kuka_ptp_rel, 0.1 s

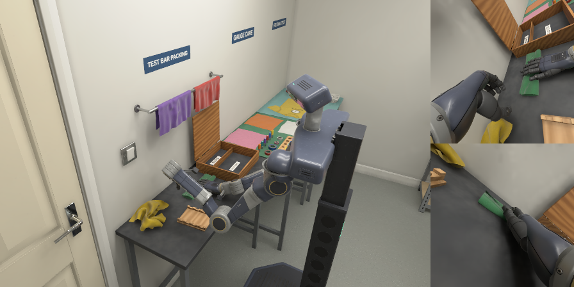R joints 18 28 -82 79 -32 -63 81, 538 2 757, 41 -1 -91, 91 -4 41, 27, tips 55 105 73, 28 141 97, 5 152 104, -17 143 100, -40 124 83. L joints 22 46 -19 75 53 -88 -46, 594 159 931, 9 -15 -98, -56 81 -18, 40, tips 15 -20 124, 21 -74 125, 4 -74 125, -13 -75 121, -28 -77 110. Torso joints 557. Base. Camera -173 1129 1831, 44 -76 -48, -86 -50 1

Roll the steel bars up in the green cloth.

R: PTP_REL {A1 -0.40, A2 0.34, A3 0.32, A4 -0.48, A5 0.26, A6 0.22, A7 0.09}
R: GRIP(26.2)
R: SET_thumb({thumb_x -0.2, thumb_y -0.3, thumb_z 0.9})
R: SET_index({index_x -1.0, index_y 0.8, index_z 0.6})
R: SET_middle({middle_x -0.1, middle_y 1.6, middle_z -1.5})
R: SET_ring({ring_x 0.2, ring_y 1.0, ring_z -1.1})
L: GRIP(40.2)
